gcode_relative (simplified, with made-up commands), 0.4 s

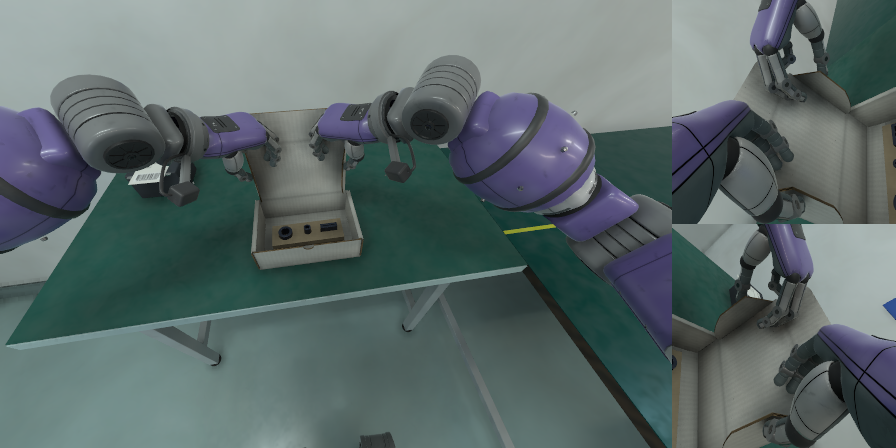R 562 -71 183, 43 4 -90, 52 80 28, 37, tips 15 21 125, 24 72 125, 7 72 125, -10 40 66. L 562 71 180, 42 -4 -91, -52 81 -27, 36, tips 15 -21 125, 24 -72 125, 7 -72 126, -10 -40 66. Base. Camera 177 -12 458, 63 -10 -77, -16 -99 0

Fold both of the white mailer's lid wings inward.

T1 G91 G1 X-15.0 Y12.1 Z50.4 A7.9 B1.8 C-16.9 S30.8
T1 M100 (thumb) -2.2 -0.3 0.2
T1 M100 (index) 0.0 -5.4 0.0
T1 M100 (middle) 0.2 -6.4 -0.2
T2 G91 G1 X-14.8 Y43.4 Z21.6 A-8.4 B13.5 C1.9 S57.1
T2 M100 (thumb) -0.7 13.8 -0.2
T2 M100 (index) -0.1 -11.3 0.5
T2 M100 (middle) 0.0 -10.4 -0.5
